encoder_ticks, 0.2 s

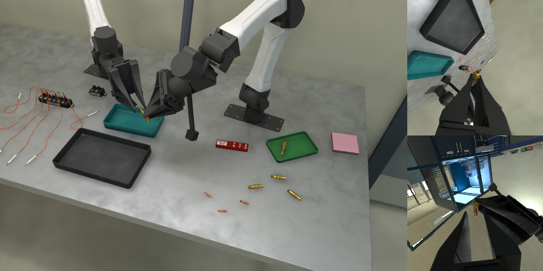R joints 48 -5 142 -46 81 0, 343 51 185, 55 84 -1, -84 55 0, 27. L joints 22 -19 125 27 49 -97, 363 94 188, 26 -82 -52, 55 -31 78, 11. Camera 861 480 763, -62 -29 -73, -42 91 0
2590,1989,3659,1528,2966,2044,27,2293,1832,3476,2354,2600,943,11

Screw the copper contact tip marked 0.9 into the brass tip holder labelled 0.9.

2626,1988,3662,1524,3000,1767,27,2293,1832,3476,2354,2600,943,6
